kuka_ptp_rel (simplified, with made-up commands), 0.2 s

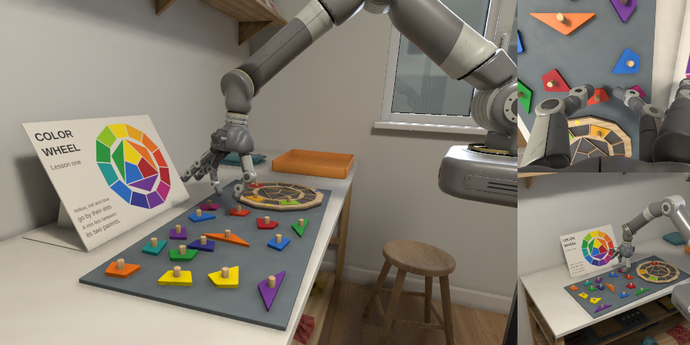R joints -19 44 1 87 -5 53 -5, 650 245 89, 3 14 -99, 100 8 4, 32, tips 0 -29 176, 30 124 157, 0 26 178, -30 124 157. Torso joints 711. Camera 121 934 341, 52 -82 -23, -84 -54 4

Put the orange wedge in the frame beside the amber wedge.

PTP_REL {A1 -4.48, A2 2.19, A3 0.06, A4 -3.99, A5 0.68, A6 0.87, A7 5.65}
GRIP(32.5)
